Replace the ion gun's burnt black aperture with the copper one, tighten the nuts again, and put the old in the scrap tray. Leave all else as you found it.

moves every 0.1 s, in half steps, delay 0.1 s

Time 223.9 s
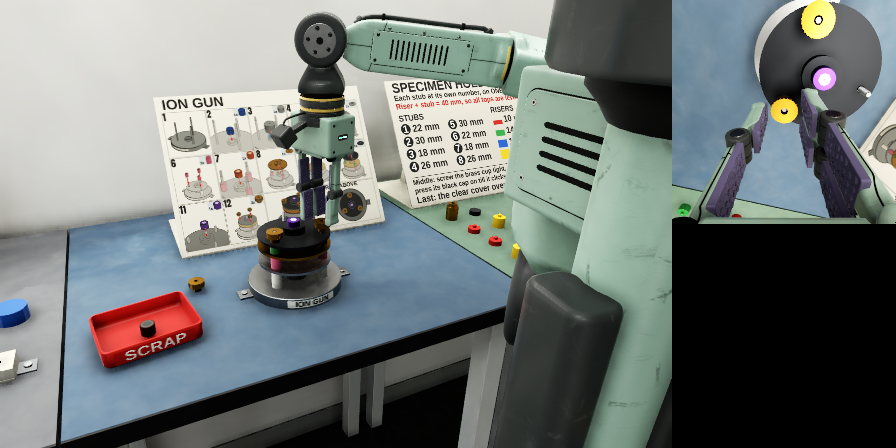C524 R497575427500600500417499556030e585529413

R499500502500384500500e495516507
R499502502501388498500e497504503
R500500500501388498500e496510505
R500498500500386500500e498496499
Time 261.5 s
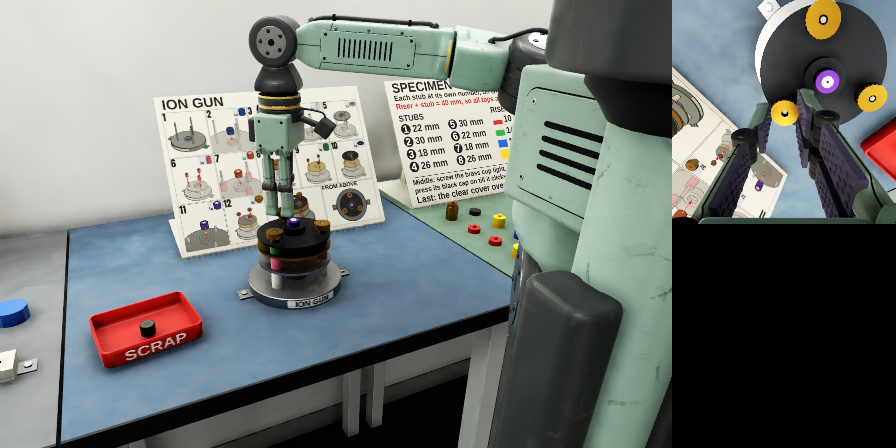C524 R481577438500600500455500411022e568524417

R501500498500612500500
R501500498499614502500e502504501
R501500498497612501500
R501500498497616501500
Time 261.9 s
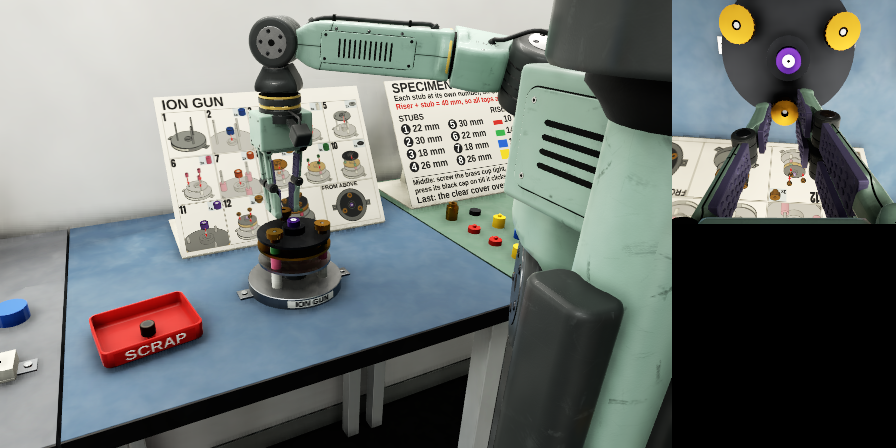C524 R481577438500600500404500472022e568524417

R501500498500616500500e500500500
R499500497500614500500
R498500499500612500500e498508504
R498500499500612500500
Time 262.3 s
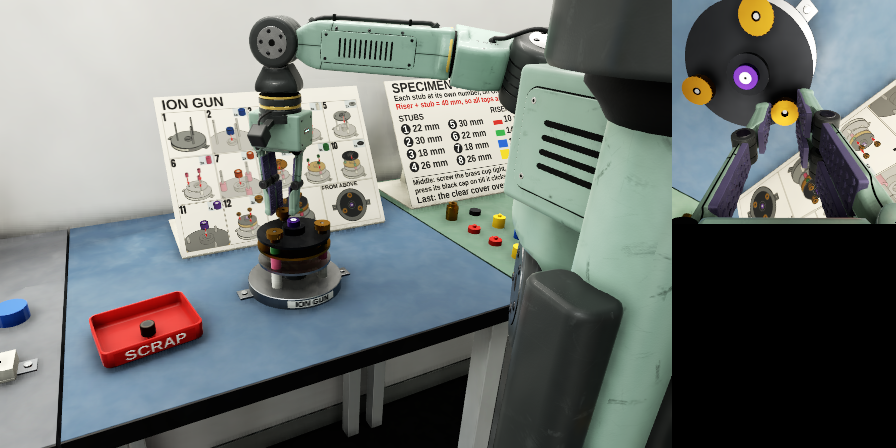C524 R481577438500600500416500554022e568524417

R498500499500612500500
R498500499499608502510
R498500499500570500507
R500500500500528500500
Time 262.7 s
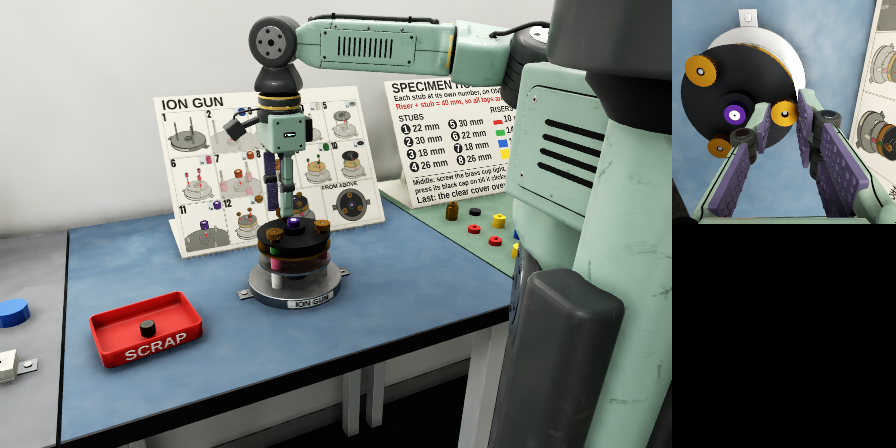C524 R480577438500600500470500595029e568521416

hold
hold
hold
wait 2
R500494500500454500500e499506502
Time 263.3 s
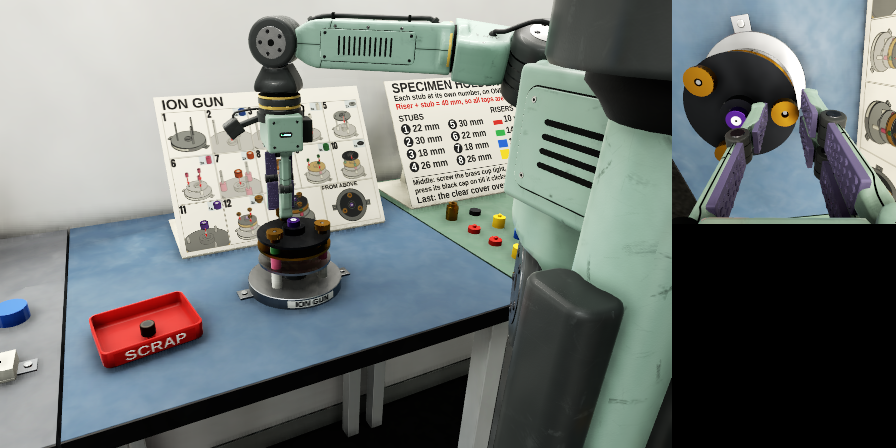C524 R481577438500600500472500596030e568521416

R500486500500408500500
R501488503500388500500e498524510
R501492503500384500500e498526510
R500496500500384500500e498528510
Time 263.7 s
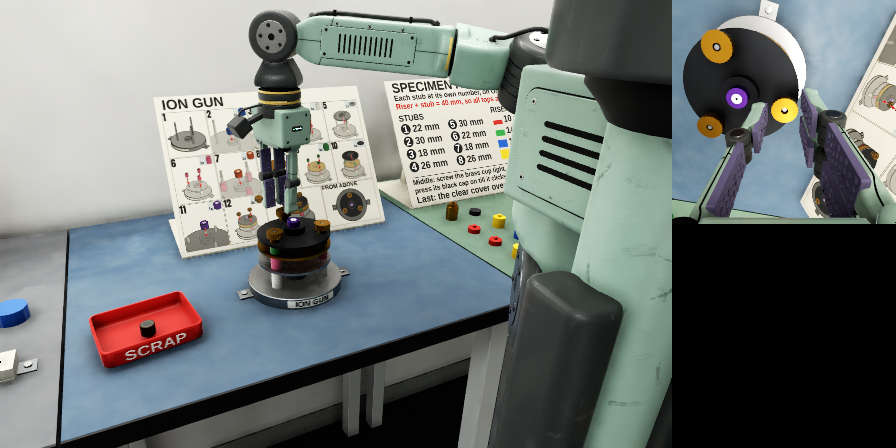C524 R481575438500600500421500561030e568526417

R500500500500386500500
R500500500500384500500e495530511
R500502500500384500500
R497500501502386501500e495520507
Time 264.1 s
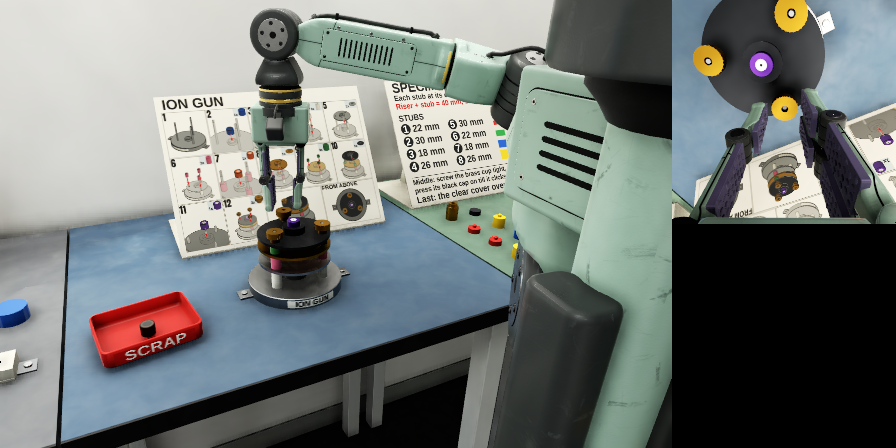C524 R481575438499600499402499482030e568532420

R500502500501386498500e496498500
R500500500501384498500e499488497
R500498500500384500500
R499500502500386500500e499508502
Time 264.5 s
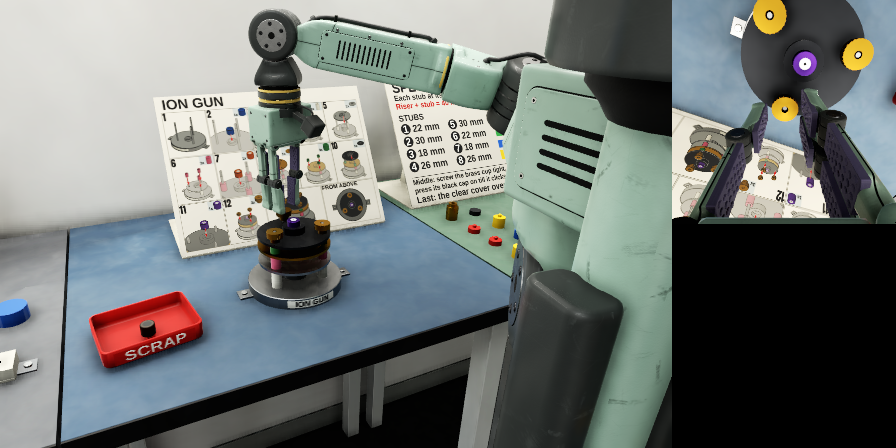C524 R481575438500600500447500415030e567533420

R497500501500386500500e502492496
R498500499500388500500e501494498
R500498500500386500500
R500502500500386500500e503498499
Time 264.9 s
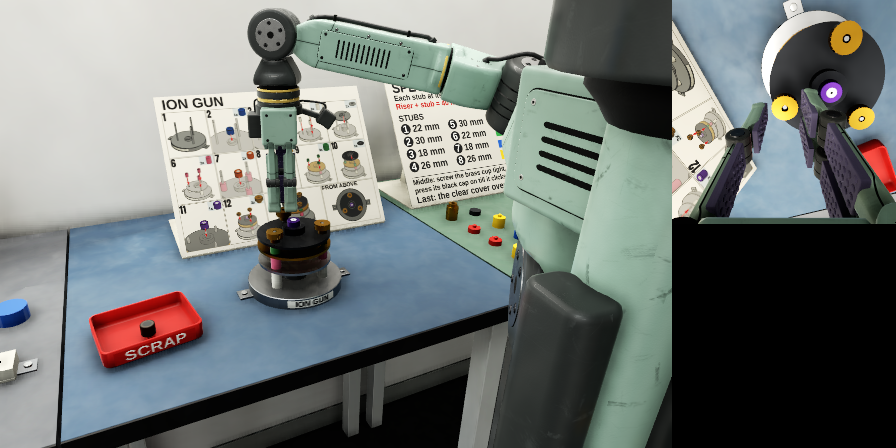C524 R480575438500600500528500404030e567534420

R500502500500386500500e503492497
R501498498500388500500e502504501
R498500499500386500500e500502500
R498500499500386500500e501494498
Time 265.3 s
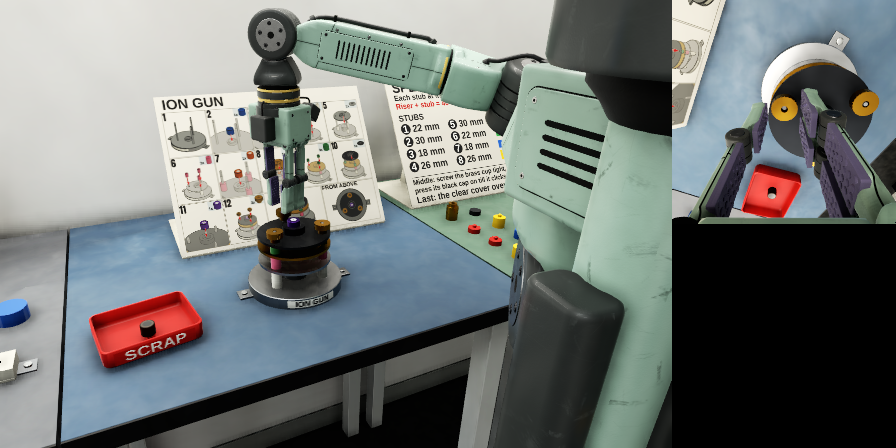C524 R480575438500600500589500455030e567533420

R500500500500384500500e500500500
R500500500499386502500e501508503
R500506500500386500500e503498499
R501512498500388500500e504502500
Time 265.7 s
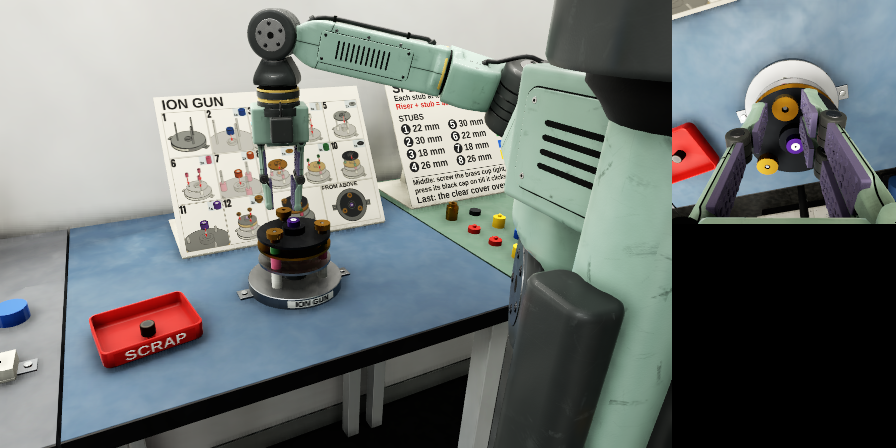C524 R480575438500600500593500537030e567533420

R501514498500392500488e503516503
R502510501500430500500
R500504500
R500500500500496500500
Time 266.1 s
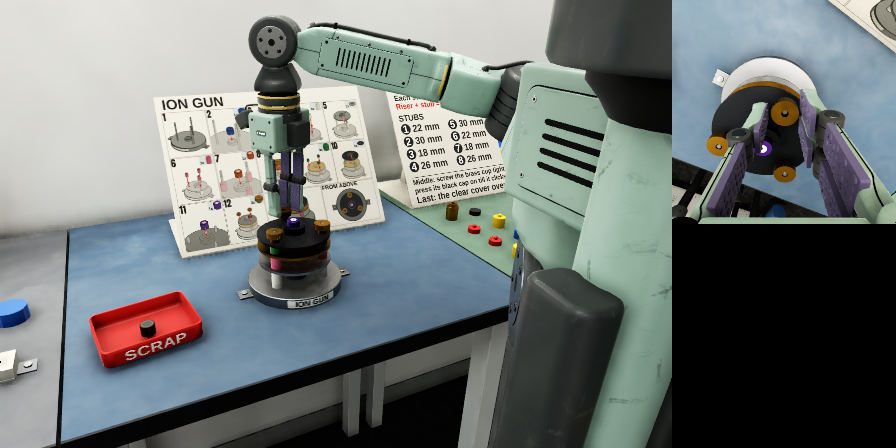C524 R480577438500600500554500584023e567536421

hold
hold
hold
hold
R500500500500546500500
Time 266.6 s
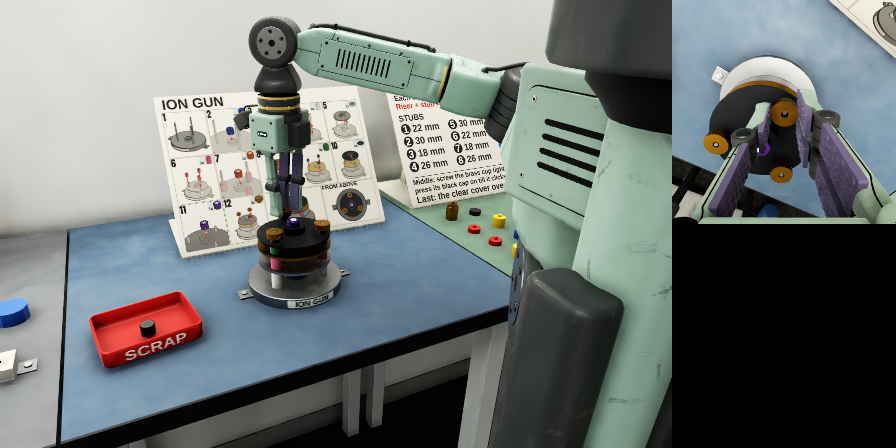C524 R480577438500600500554500584022e567536421

R500500500500594500500e502480494
R500500500500612500500
R500500500500614500500e504472491
R500500500500614500500
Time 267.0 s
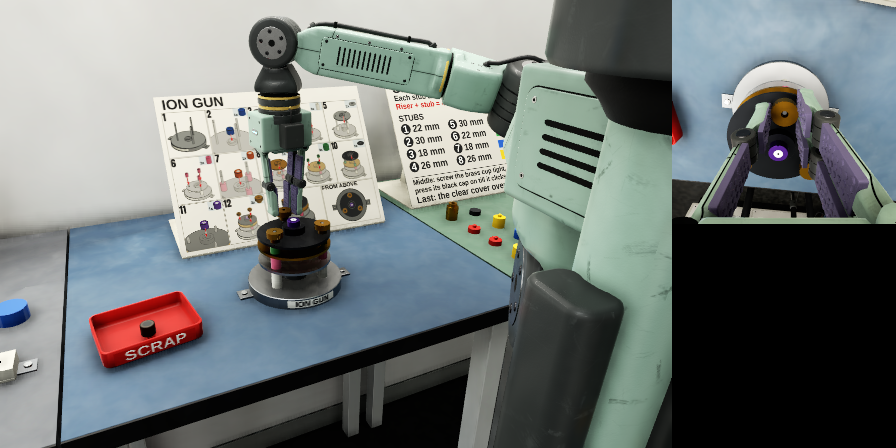C524 R480577438500600500593500536022e568531419

R500500500500616500500e502470490
R500500500500616500500
R500500500500614500500e500468489
R500500500500614500500
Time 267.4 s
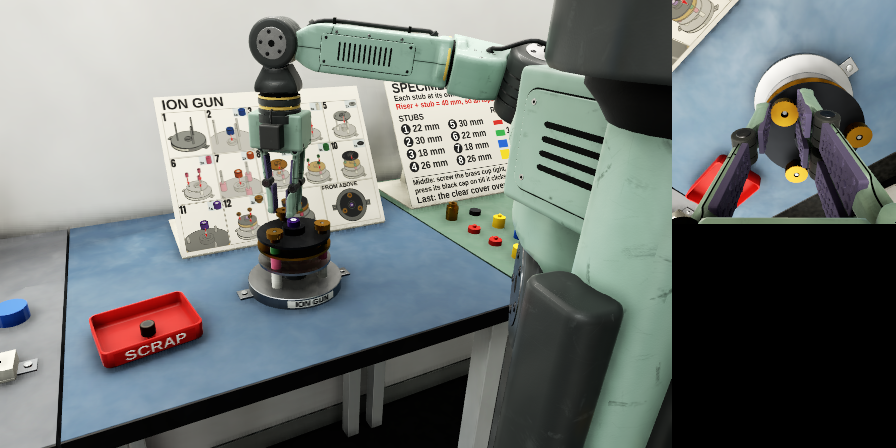C524 R481577438500600500589500455022e568526417

R500500500500614500500e498496499
R500500500500614500500
R500500500500614500500e500500500
R500500500500614500500e500500500
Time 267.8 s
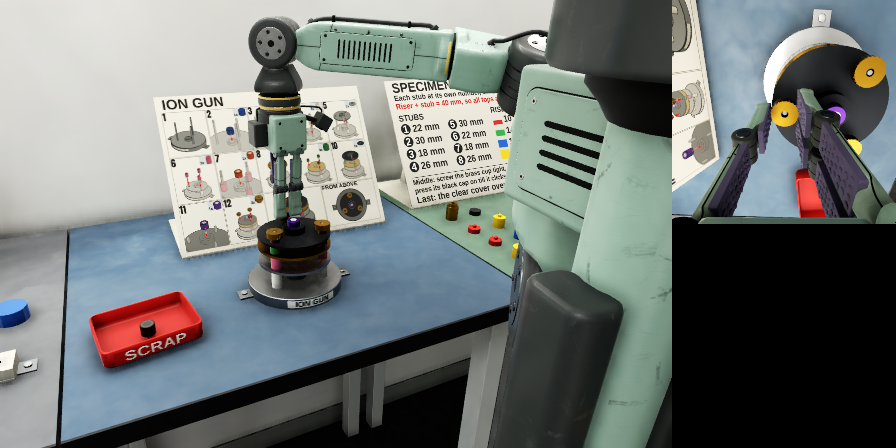C524 R481577438500600500536500407022e568524417

R500500500500612500500
R500500500500614500500e502504501
R500500500500614500500
R500500500499612502500
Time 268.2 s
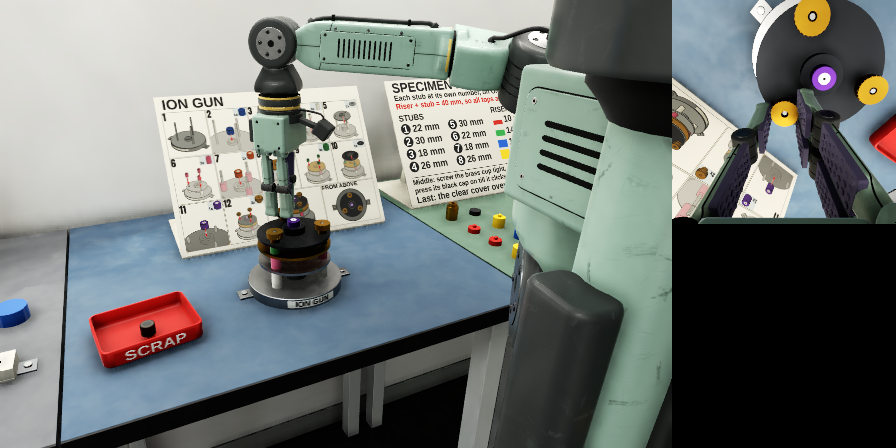C524 R481577438500600500446500416022e568524417

R500500500499614502500e502502501
R500500500500616500500
R500500500500616500500e500510504
R500500500500614500500
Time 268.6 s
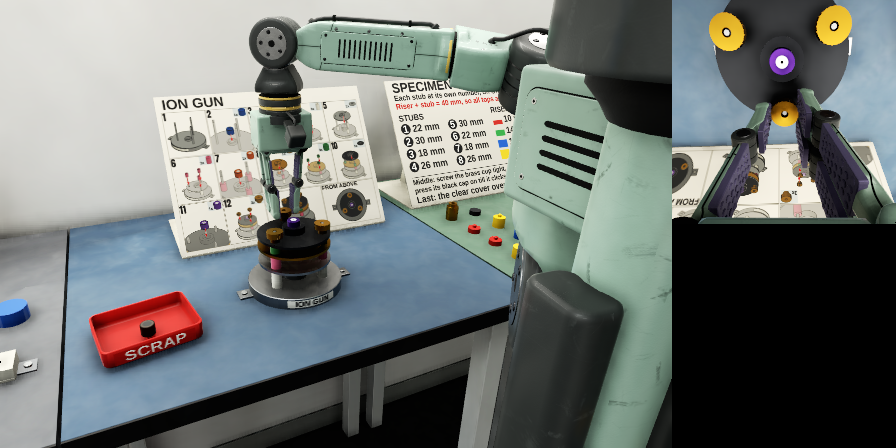C524 R481577438500600500401500483022e568524417

R500500500500612500500
R500500500500614500500e500502500
R500500500500616500500
R498500499500614500500
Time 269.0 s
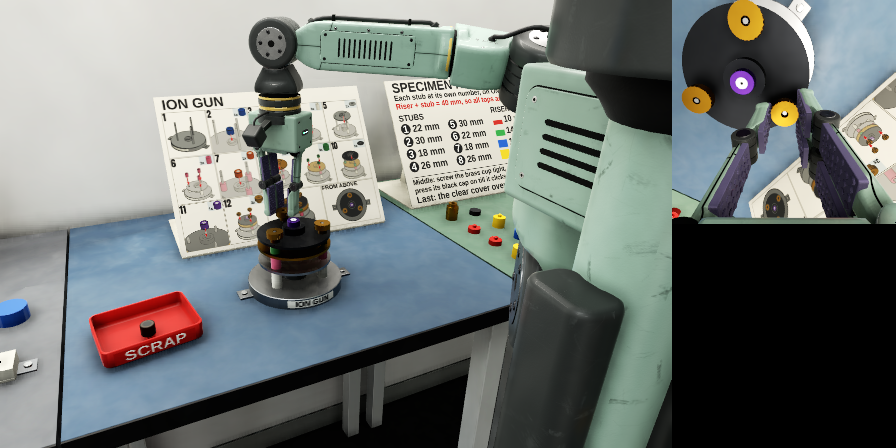C524 R481578438500600500416500554022e568524417

R498500499500608500510e498496499
R500500500500568500508
R500502500500524500500
hold
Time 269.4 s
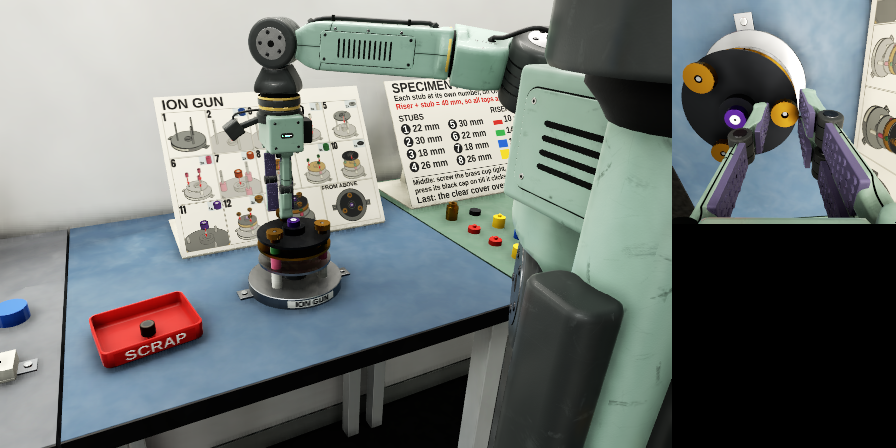C524 R481578438500600500471500596031e568523417

hold
R500500500500500500500
hold
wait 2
R500492500500454500500
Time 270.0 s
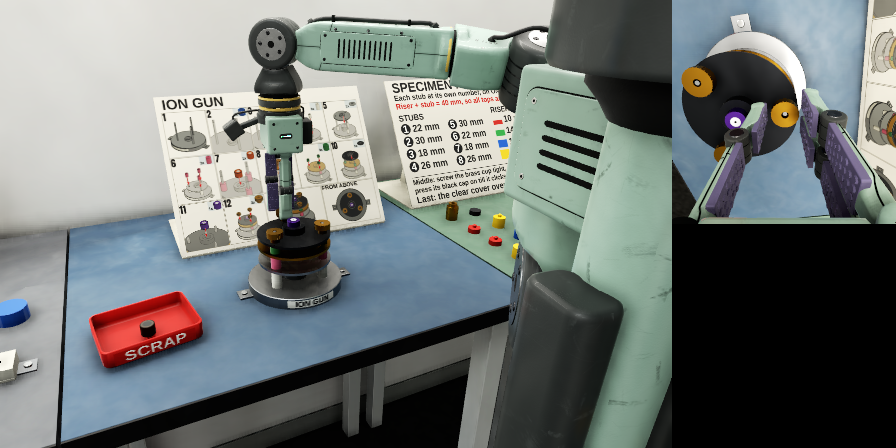C524 R481578438500600500472500596031e568523417

R502486501500408500500
R502488501500388500500
R500492500500386500500e496526509
R499496502500386500500e497520507
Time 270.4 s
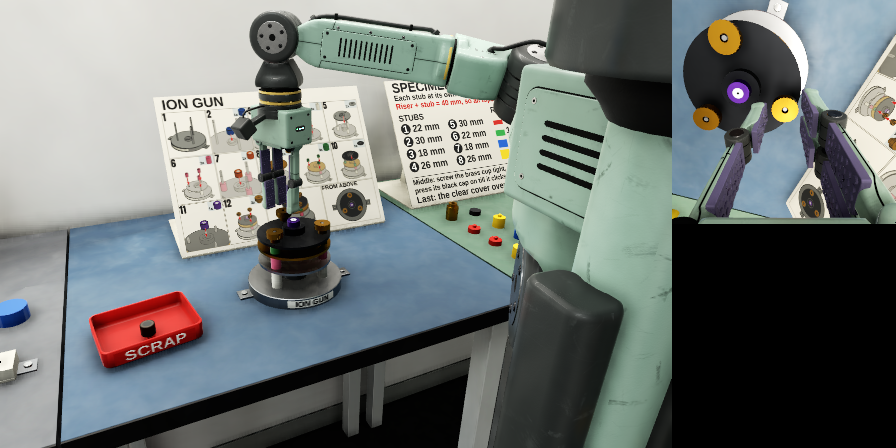C524 R481575438500600500415500552031e568529419

R500498500500384500500
R500500500500386500500
R500502500500388500500e496516505
R499500502502386501500e499490497
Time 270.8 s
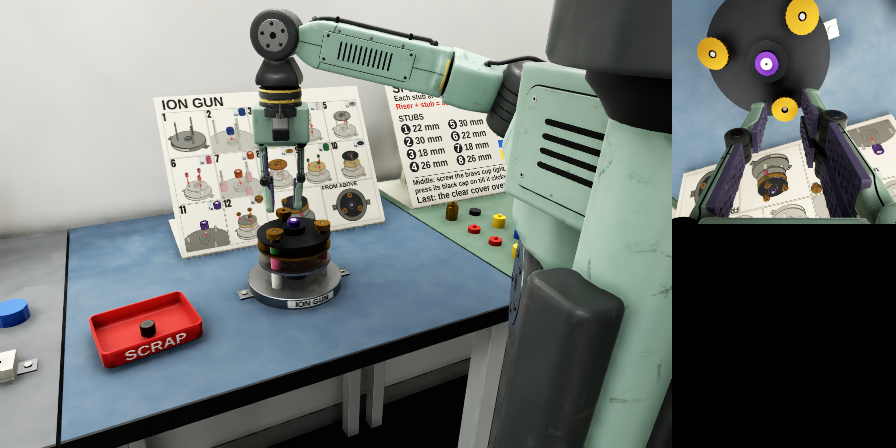C524 R481575438499600499404499472031e567534420

R500500500503384499500e499490497
R500500500500386500500
R497500501500384500500e498496499
R499500502500386500500e502488496
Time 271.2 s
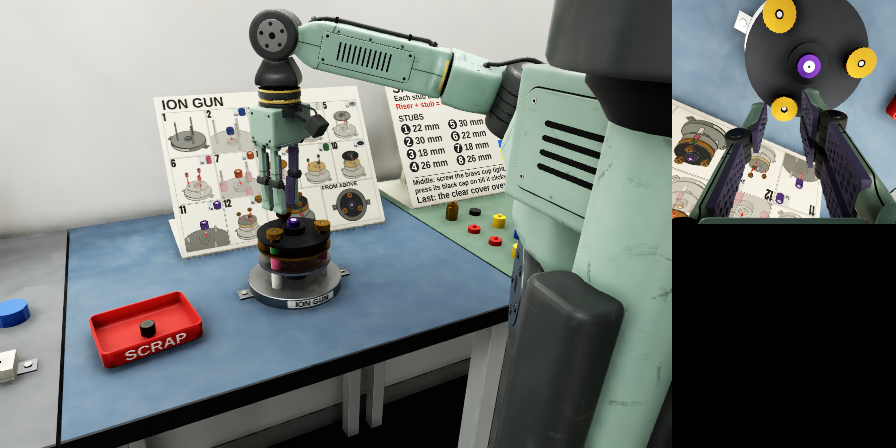C524 R480575438500600500456499410031e567534420

R500498500500386500500
R500500500500384500500e503498499
R499502502500384500500e502488496
R500498500502388501500
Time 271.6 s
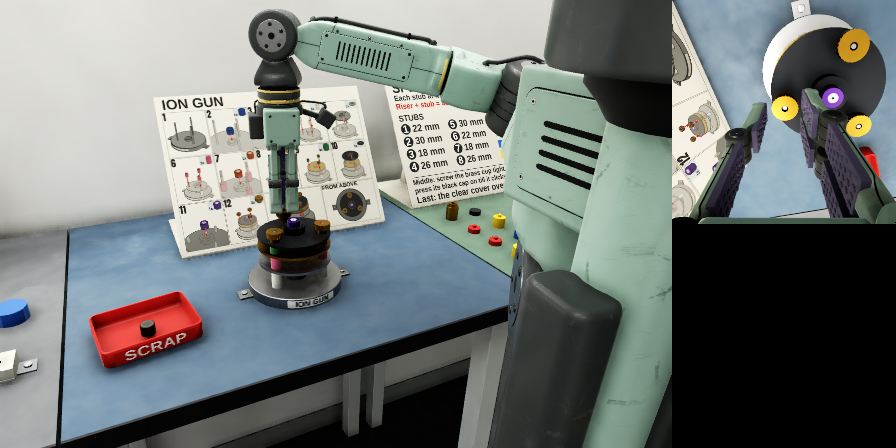C524 R481575438500600500539500408031e567532420

R499500497500388500500e500500500
R498500499500386500500e501490498
R500498500500388500500e502504501
R500500500500386500500e501512503
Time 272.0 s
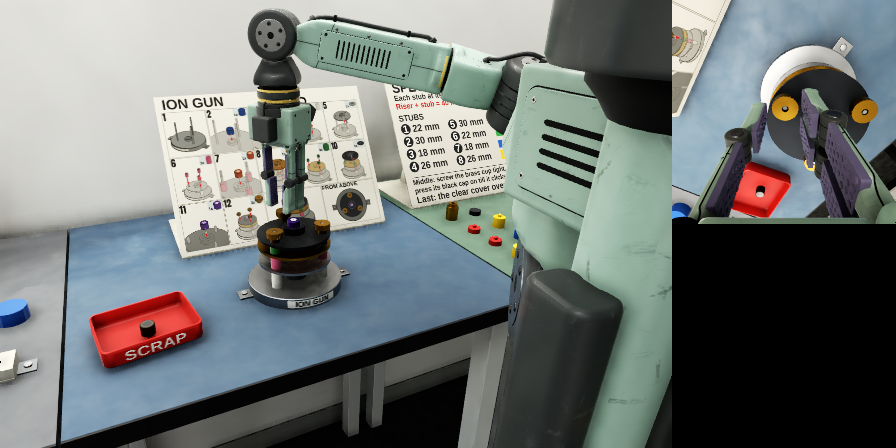C524 R480575438500600500594500465031e567533420

R500502500500384500500e501494498
R501502498500384500500e503496499
R501504498502388501500
R500512500500386500500e499528506
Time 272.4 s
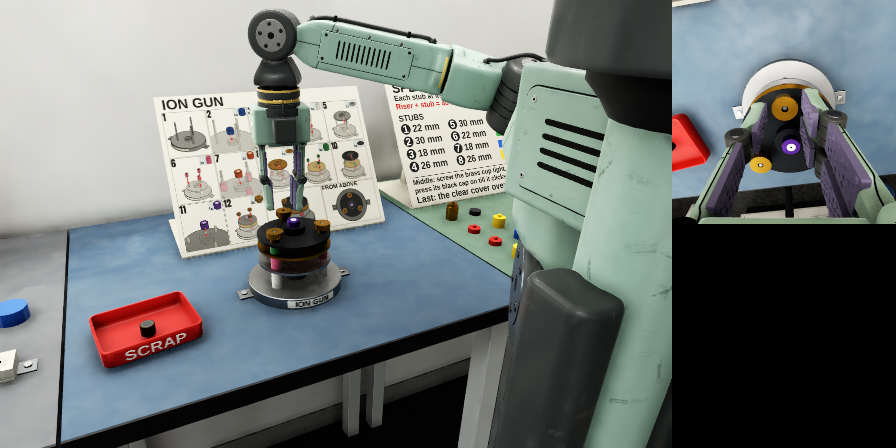C524 R481575438500600500588500547031e567534420

R500514500500394500488e498524506
R500510500500430500500e498516504
R500504500500474500500
hold
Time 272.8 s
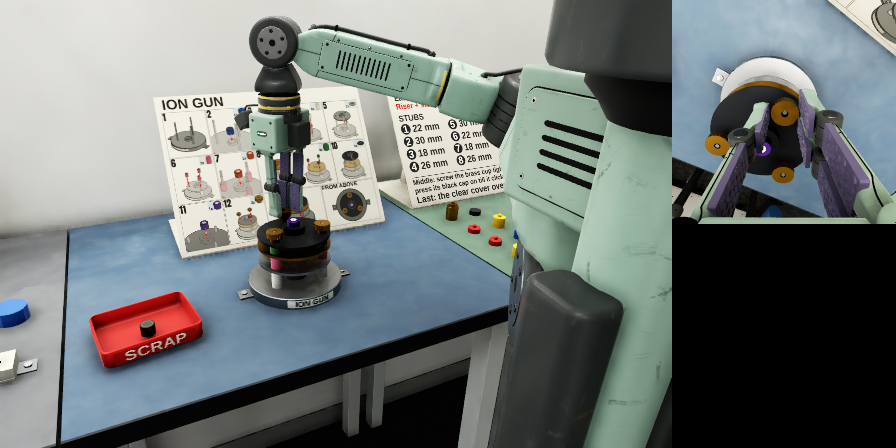C524 R481577438500600500554500584024e567538421

hold
hold
R498500499500500500494
hold
hold
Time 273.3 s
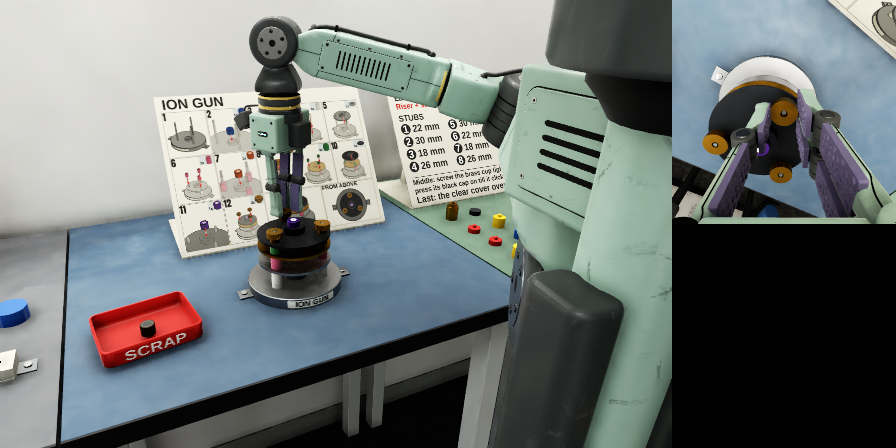C524 R481577438500600500554500584023e567538421

R498500499500546500500e507462490
R498500499500594500500e509444484
R498500499500616500500
R498500499500614500500e504472491
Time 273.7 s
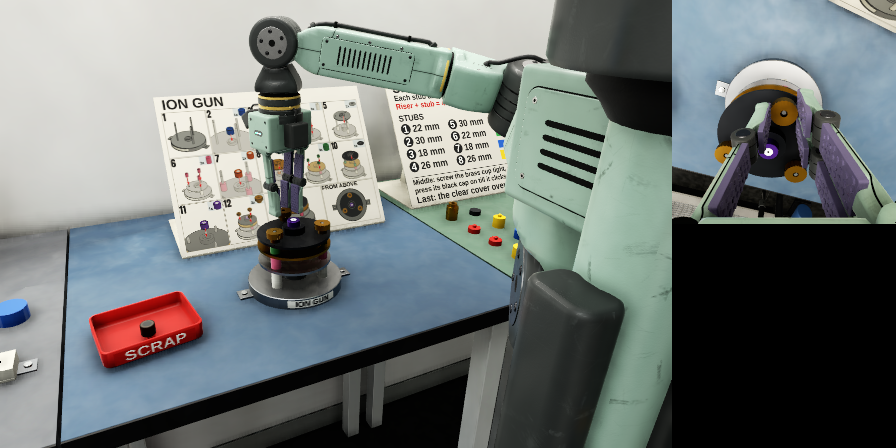C524 R481577438500600500584500554023e568531419

R498500499500612500500
R498500499500614500500
R498500499500612500500
R498500499500614500500e501478492
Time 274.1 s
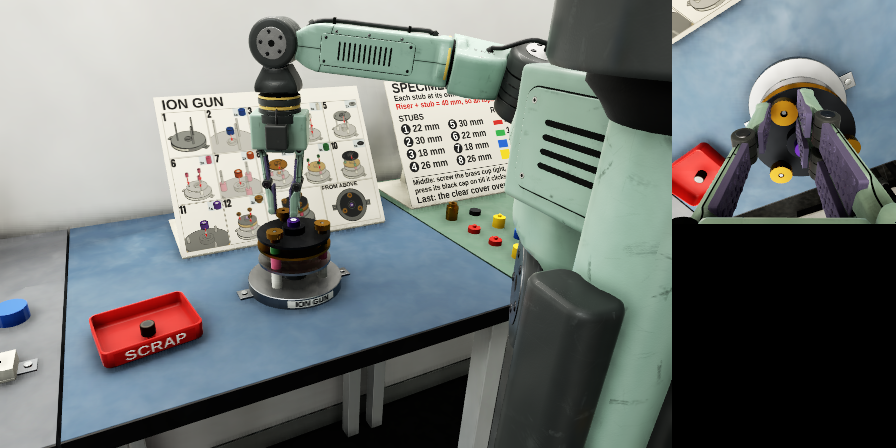C524 R481577438500600500597500475023e568526418

R500500500500616500500
R500500500500614500500e502492496
R500500500500616500500e498510504
R500500500500616500500
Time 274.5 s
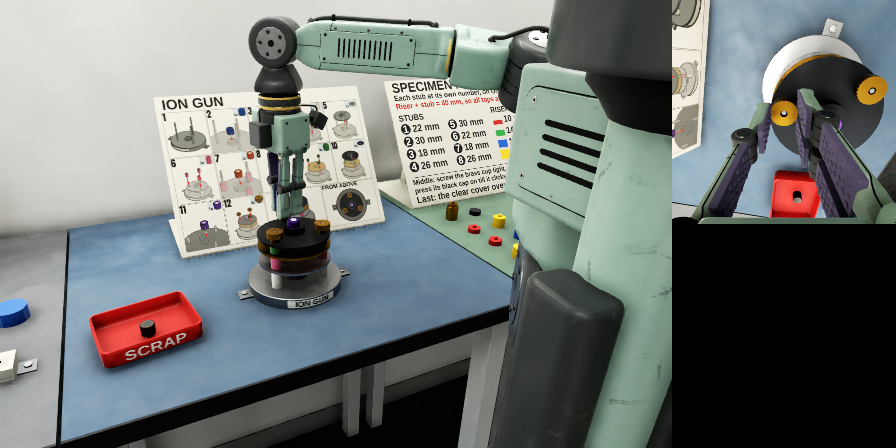C524 R481577438500600500545500411023e568525417

R500500500500612500500e502502501
R500500500500612500500
R500500500500614500500
R500500500500614500500e502506501
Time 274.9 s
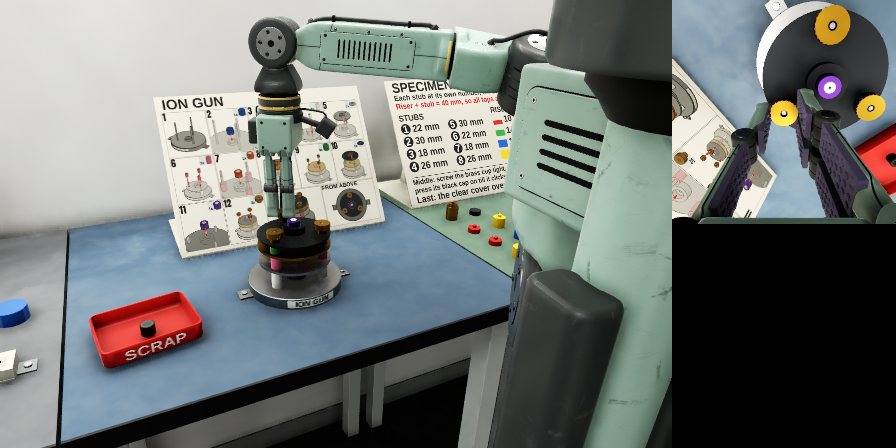C524 R481577438500600500465500406023e568523417

R500500500500614500500
R500500500500616500500
R500500500500614500500e502502501
R500502500500612500500
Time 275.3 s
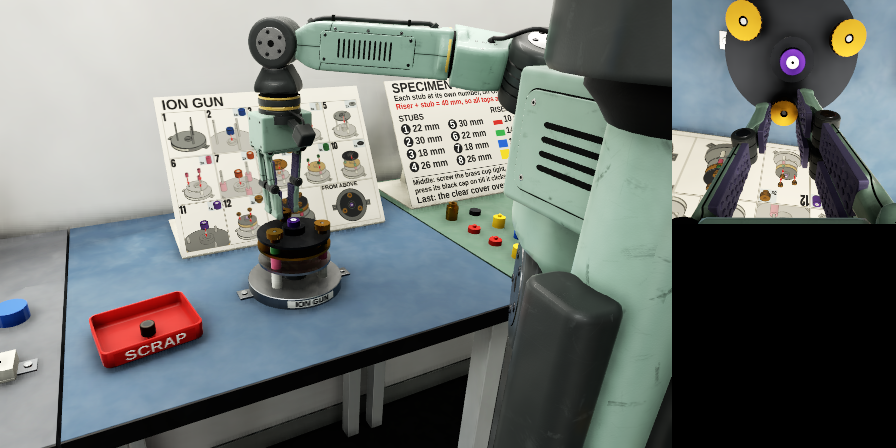C524 R481577438500600500407500463023e568524417

R501502498500614500500e503510503
R501502498500614500500
R501502498500616500500
R501502498500612500500e502504501
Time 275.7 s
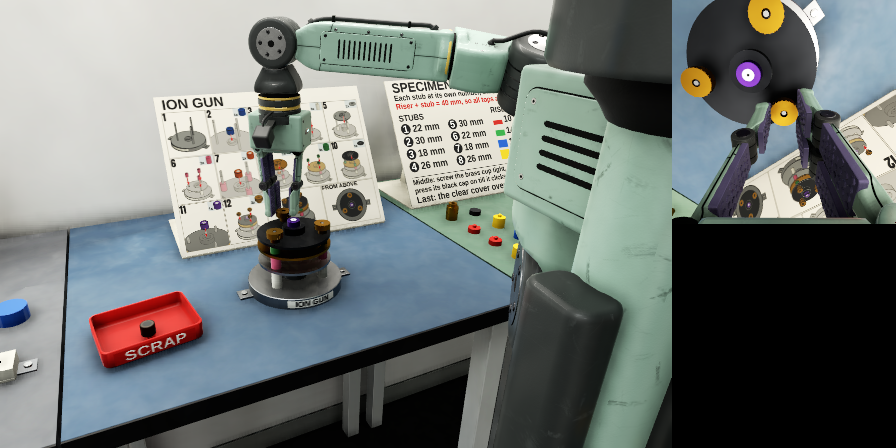C524 R481577438500600500411500545023e568523417

R501502498500612500500
R501502498500608500510
R501502498500568500507
R501500498500526500500
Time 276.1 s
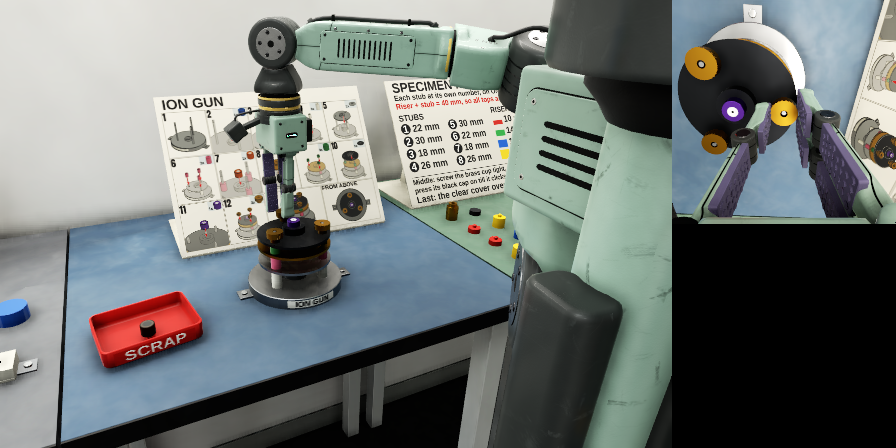C524 R481578438500600500467500594026e568522416

hold
hold
hold
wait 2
R499494502500454500500e500508504
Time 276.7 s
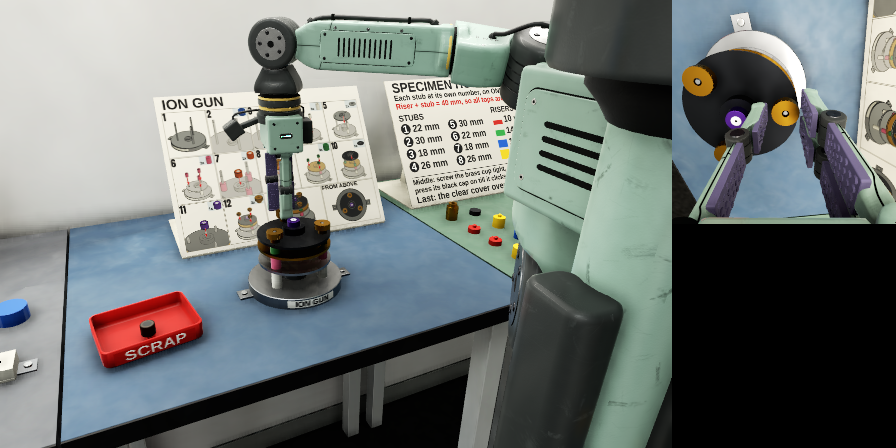C524 R481578438500600500472500596030e568522416

R499486502500408500500
R499486502500386500500e498524510
R500494500500386500500e499526508
R500496500500384500500
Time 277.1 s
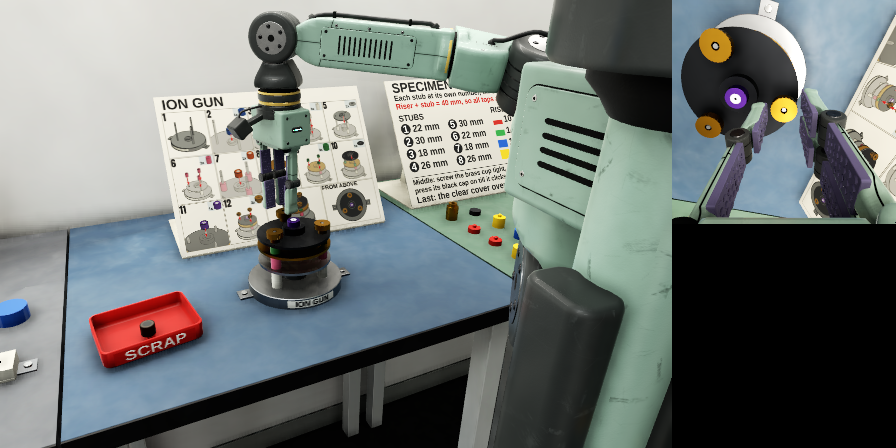C524 R481575438500600500420500560030e568527418

R500500500500388500500e496526509
R500500500500388500500
R500500500501386498500
R499500502501384498500e492522508
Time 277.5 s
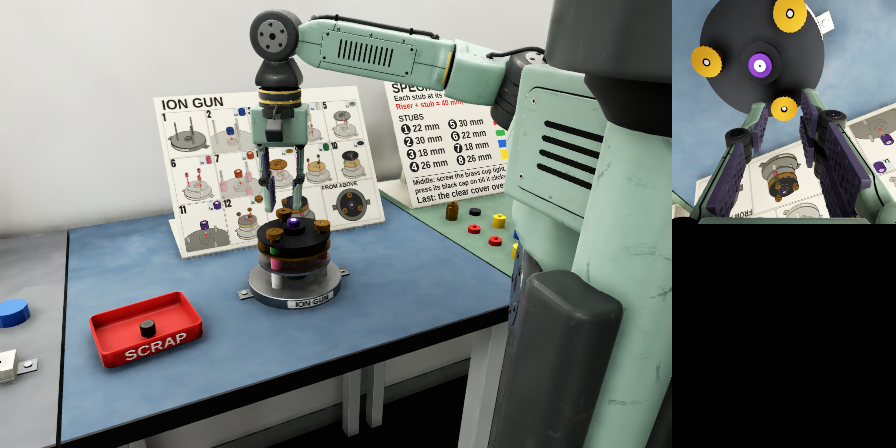C524 R481575438499600500402499482030e567533420

R499500502500386500500e501494498
R500500500500386500500e503492497
R500500500500386500500e499506502
R498500499500388500500e497500501
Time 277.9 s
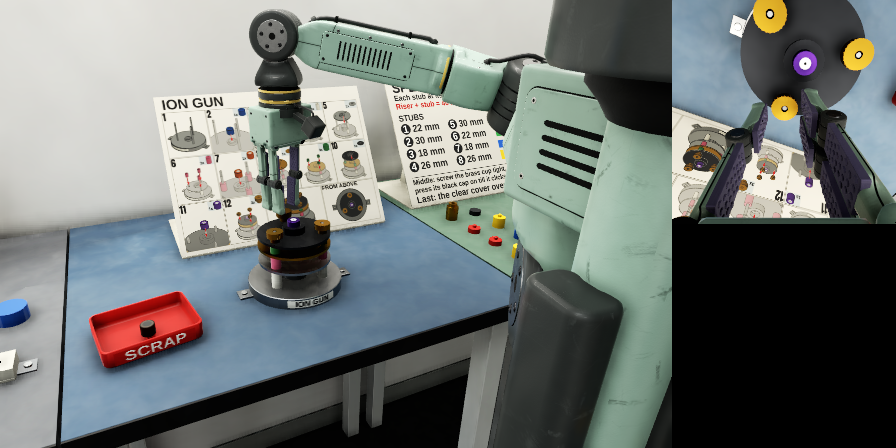C524 R481575438500600500447500415030e567534420

R497500501500384500500e499490497
R500500500500386500500
R500500500500384500500e499508502
R500502500500384500500e503492497
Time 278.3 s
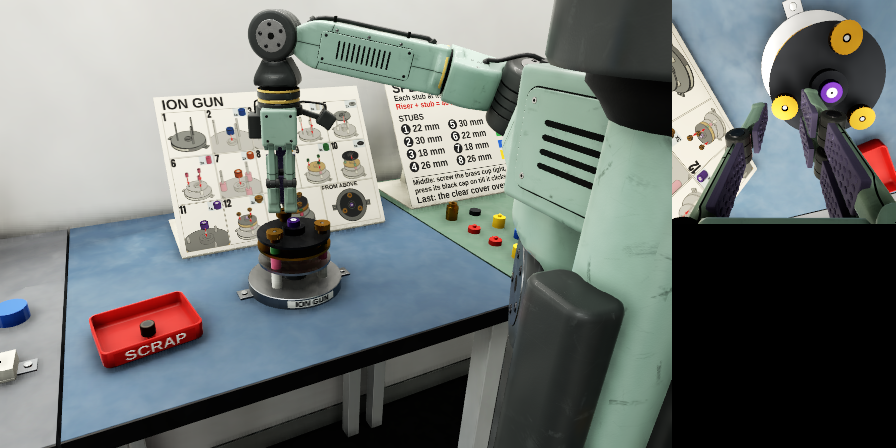C524 R480575438500600500527500404030e567534420

R500500500500386500500e501494498
R500498500502388501500e497508503
R498500499500388500500e501494498
R498500499500386500500e501494498
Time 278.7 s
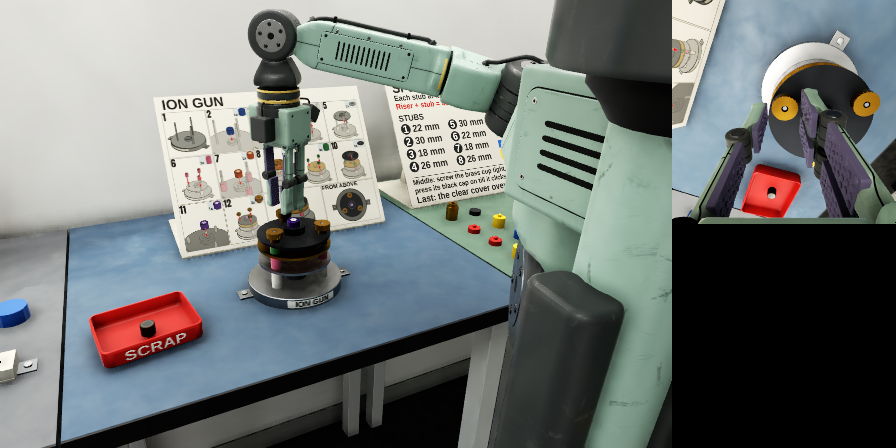C524 R480575438500600500590500456030e567533420

R500500500500386500500e499506502
R501504498500386500500e503498499
R501506498500386500500e505496498
R501510498500386500500e501512503
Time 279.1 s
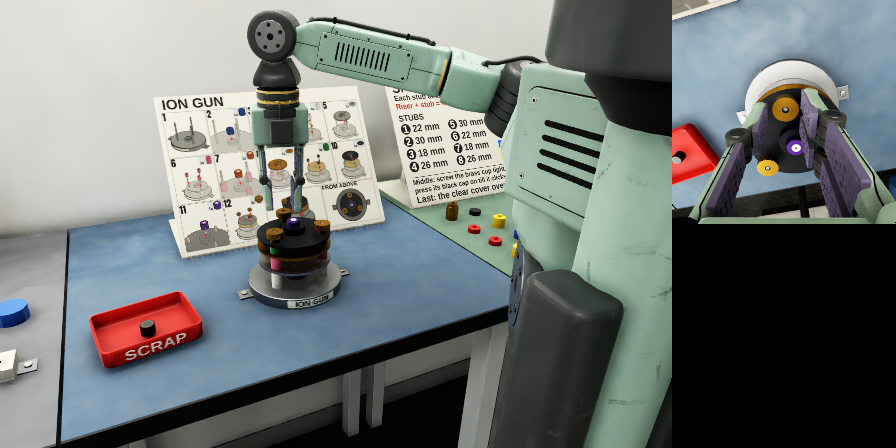C524 R480576438500600500593500537030e567533420

R502514501500392500488e499524506
R500510500500430500500
R500504500
R500500500500496500500
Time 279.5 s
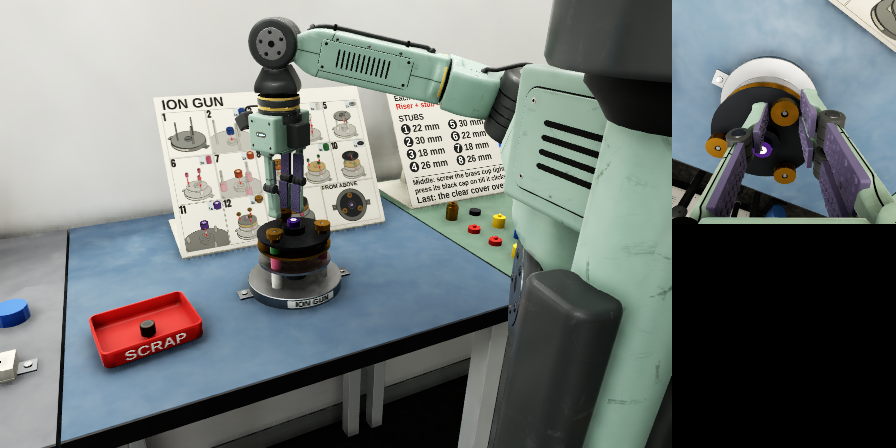C524 R480578438500600500554500584024e567536421

hold
hold
R500500500500500500494
hold
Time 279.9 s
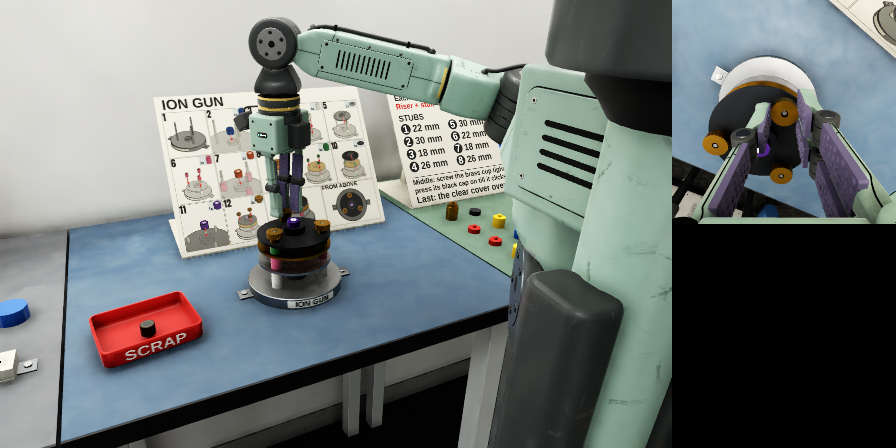C524 R481578438500600500554500584023e567536421

hold
R498500499500546500500
R498500499500594500500e504484495
R500500500500614500500e503472493
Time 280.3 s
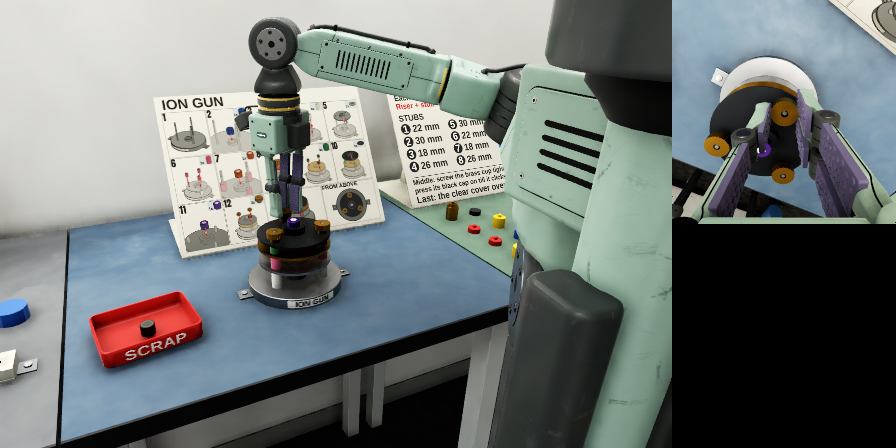C524 R480578438500600500571500571022e567535421

R500500500500614500500
R499500502500614500500e503476493
R499500502500614500500e502470490
R500500500500616500500
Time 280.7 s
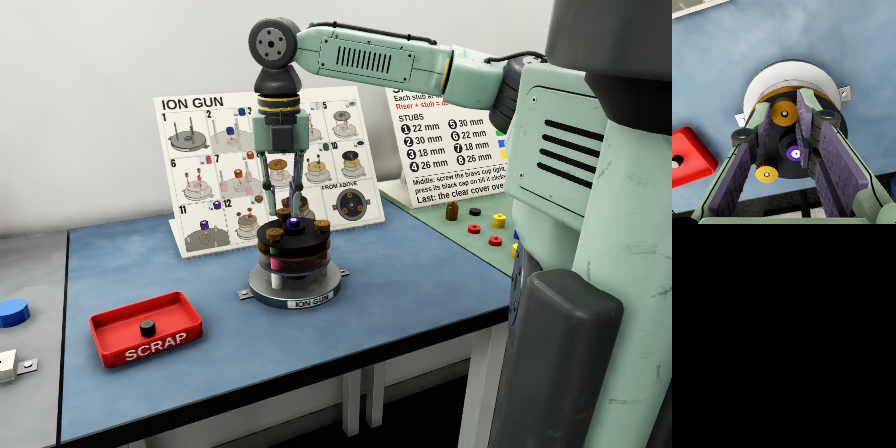C524 R480578438500600500600500495022e568529419

R500500500500614500500e502472490
R500500500500616500500
R500500500500612500500
R500500500500614500500e498496499
